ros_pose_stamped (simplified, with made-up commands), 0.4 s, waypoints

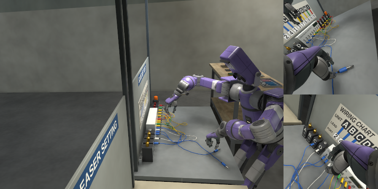R 459 -347 227, 0 0 -100, 98 -17 0, 27, tips 15 26 124, 23 68 126, 6 67 126, -10 40 66. L 305 -33 55, -5 -2 -100, -26 97 -1, 26, tips 15 -26 124, 23 -67 126, 6 -68 125, -10 -40 66. Base. Camera 1220 1012 899, -34 -88 -32, -92 38 -5
right_pose: {position: {x: 0.4589, y: -0.3466, z: 0.2269}, orientation: {x: 0.766, y: 0.642, z: 0.000, w: 0.003}}
right_gripper: {position: 0.0267}
right_thumb: {thumb_x: 0.0148, thumb_y: 0.0258, thumb_z: 0.1243}
right_index: {index_x: 0.0235, index_y: 0.0676, index_z: 0.1256}
right_middle: {middle_x: 0.0065, middle_y: 0.0674, middle_z: 0.1255}
right_ring: {ring_x: -0.0100, ring_y: 0.0401, ring_z: 0.0656}
left_pose: {position: {x: 0.3052, y: -0.0330, z: 0.0550}, orientation: {x: 0.131, y: -0.991, z: 0.007, w: 0.025}}
left_gripper: {position: 0.0257}
left_thumb: {thumb_x: 0.0148, thumb_y: -0.0265, thumb_z: 0.1245}
left_index: {index_x: 0.0235, index_y: -0.0668, index_z: 0.1255}
left_middle: {middle_x: 0.0058, middle_y: -0.0675, middle_z: 0.1251}
left_ring: {ring_x: -0.0099, ring_y: -0.0402, ring_z: 0.0661}
base: {forward: 0.0000, left: 0.0000, turn_left: 0.000}

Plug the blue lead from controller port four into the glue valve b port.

right_pose: {position: {x: 0.4620, y: -0.3494, z: 0.2245}, orientation: {x: 0.767, y: 0.642, z: 0.000, w: 0.001}}
right_gripper: {position: 0.0270}
right_thumb: {thumb_x: 0.0148, thumb_y: 0.0259, thumb_z: 0.1243}
right_index: {index_x: 0.0235, index_y: 0.0678, index_z: 0.1256}
right_middle: {middle_x: 0.0065, middle_y: 0.0676, middle_z: 0.1256}
right_ring: {ring_x: -0.0100, ring_y: 0.0405, ring_z: 0.0650}
left_pose: {position: {x: 0.3078, y: -0.0357, z: 0.0541}, orientation: {x: 0.131, y: -0.991, z: 0.005, w: 0.026}}
left_gripper: {position: 0.0253}
left_thumb: {thumb_x: 0.0149, thumb_y: -0.0264, thumb_z: 0.1245}
left_index: {index_x: 0.0240, index_y: -0.0673, index_z: 0.1255}
left_ring: {ring_x: -0.0099, ring_y: -0.0401, ring_z: 0.0662}
base: {forward: -0.0055, left: 0.0017, turn_left: 0.012}
